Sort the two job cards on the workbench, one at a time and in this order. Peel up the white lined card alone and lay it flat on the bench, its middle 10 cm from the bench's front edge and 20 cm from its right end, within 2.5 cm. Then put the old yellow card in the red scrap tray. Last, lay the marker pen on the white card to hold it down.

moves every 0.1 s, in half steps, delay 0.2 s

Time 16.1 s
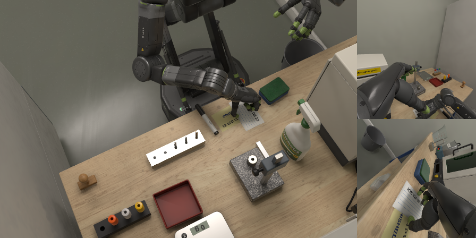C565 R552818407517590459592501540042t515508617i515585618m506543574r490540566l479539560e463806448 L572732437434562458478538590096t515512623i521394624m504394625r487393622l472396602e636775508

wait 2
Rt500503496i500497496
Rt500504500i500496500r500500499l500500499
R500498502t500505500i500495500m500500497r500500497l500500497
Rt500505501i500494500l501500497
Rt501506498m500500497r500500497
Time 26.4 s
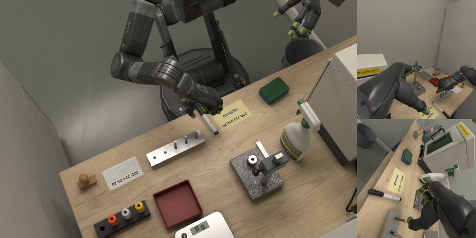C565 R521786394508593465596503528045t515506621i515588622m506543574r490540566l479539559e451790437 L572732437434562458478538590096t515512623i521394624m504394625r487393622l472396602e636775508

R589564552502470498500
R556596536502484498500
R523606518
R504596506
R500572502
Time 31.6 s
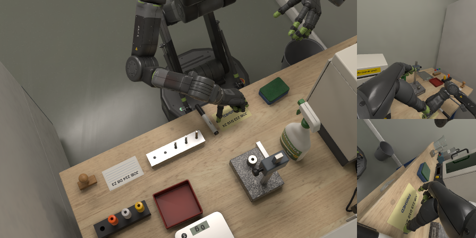C565 R539814404516594471587501550072t515488623i515606623m506543574r490540566l479539559e458802445 L572732437434562458478538590096t515512623i521394624m504394625r487393622l472396602e636775508

R498510506
R498510504
R500510502
R500510502
R500510502
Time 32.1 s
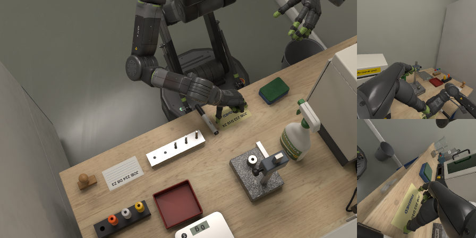C565 R539817405517594471586500550072t515488623i515606623m506543574r490540566l479539559e457803447 L572732437434562458478538590096t515512623i521394624m504394625r487393622l472396602e636775508

R500510502
R500512502
R500496502
R498496500
Rt502502501
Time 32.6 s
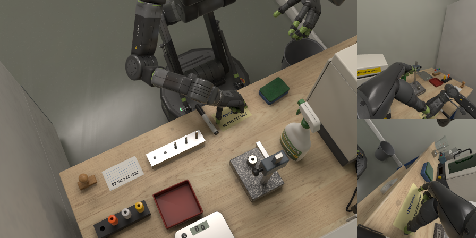C565 R539818405517594470587500550073t513487623i514605623m506543574r490540566l479539559e457804447 L572732437434562458478538590096t515512623i521394624m504394625r487393622l472396602e636775508

Rt501501500
hold
hold
hold
Rt501509502i500488502
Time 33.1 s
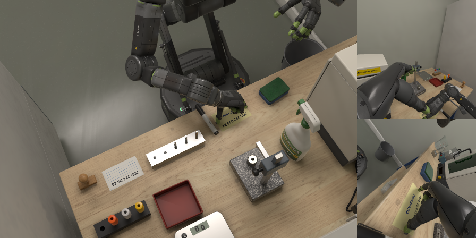C565 R539818405517594471586500550072t515488623i515605623m506543574r490540566l479539559e457803447 L572732437434562458478538590096t515512623i521394624m504394625r487393622l472396602e636775508

R500500502
hold
Ri501492501
Ri501492501
hold
Rt501497500i501493501
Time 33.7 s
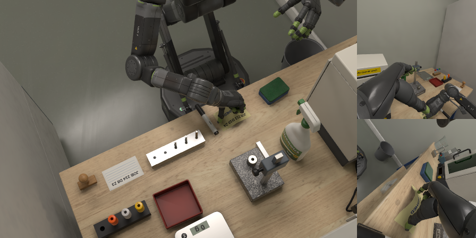C565 R539817405517594471586500550060t514494624i514596625m506543574r490540566l479539559e457803447 L572732437434562458478538590096t515512623i521394624m504394625r487393622l472396602e636775508

hold
hold
hold
R498502500i500495500
hold
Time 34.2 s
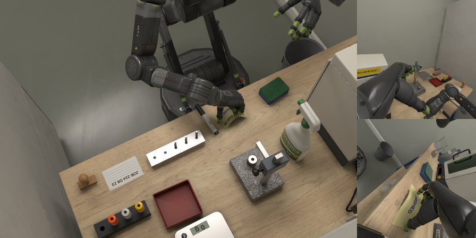C565 R539817405518594471586499550061t514492624i515592625m506543574r490540566l479539559e457804447 L572732437434562458477538590096t515512623i521394624m504394625r487393622l472396602e636775508

hold
R498502502i501494500
hold
Ri501494500
Ri501493500
hold
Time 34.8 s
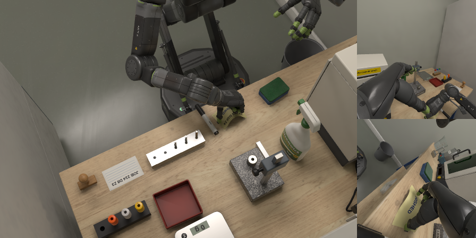C565 R539817405518594471586499550058t514491624i514586625m506543574r490540566l479539559e457804447 L572732437434562458478538590096t515512623i521394624m504394625r487393622l472396602e636775508

Ri501493501
Ri501494501
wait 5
R498502500t500501500i501500500
Rt500515503i501487499m500500499r500500499l500500499
Rt501530503i503473495m500500497r500500497l500500497
Rt502543500i505460490l501500497
R498502502t503540495i504468489m500500497r500500497
Rt505532492m500500497r500500497l501501498
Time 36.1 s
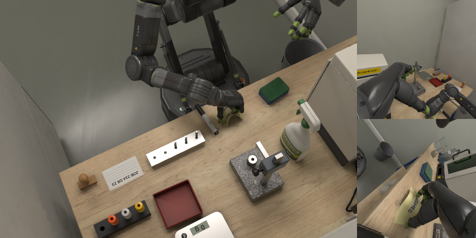C565 R539817405517594470587500550034t512506627i516567623m506543572r490540564l478539558e457803447 L572732437434562458478538590096t515512623i521394624m504394625r487393622l472396602e636775508

Rt506534484i502485496m500500497l501500498
Rt505525487i503481495m500500497r500500497l500500498
Rm500500497r500500497l500500498
Rt505528487i503483493m500500497l500500498
Rt506533485i503482490m500500497r499501497l500501498
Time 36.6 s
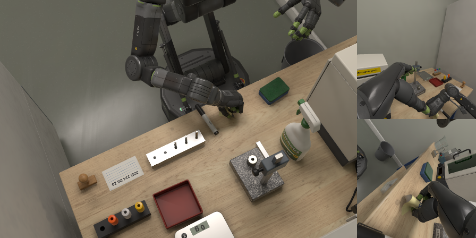C565 R539817405517594471586500550000t513530624i519540617m506543567r491540560l479540554e457803447 L572732437434562458477538590096t515512623i521394624m504394625r487393622l472396602e636775508

Rt507535485i504481490l500501498
R500498502t507536485i504480488m500501498
R500498502t509526490i503485491m500501498r500501498l500501498
Rt510515496i501493496
Rt510506500i500500501m500501498r500501499l500501499
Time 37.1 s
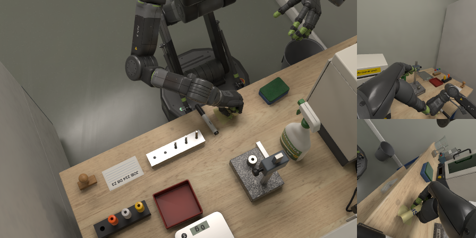C565 R539817405517594471586500550000t506542619i520532617m506544564r490541557l478541552e457803447 L572732437434562458477538590096t515512623i521394624m504394625r487393622l472396602e636775508

Rr500502500
Ri500498499
Rm500500501
Rt510506499
hold
R500488502
R500476502
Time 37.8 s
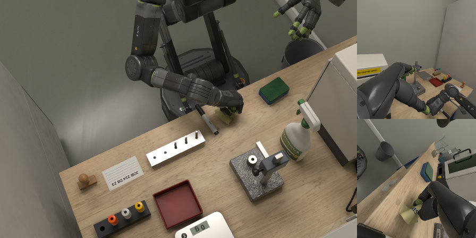C565 R539817405517594471586500550000t506544620i520533618m506546563r490543556l478542550e457803447 L572732437434562458478538590096t515512623i521394624m504394625r487393622l472396602e636775508

R500464502
R500458502
R500454502
R500458502
R498470502
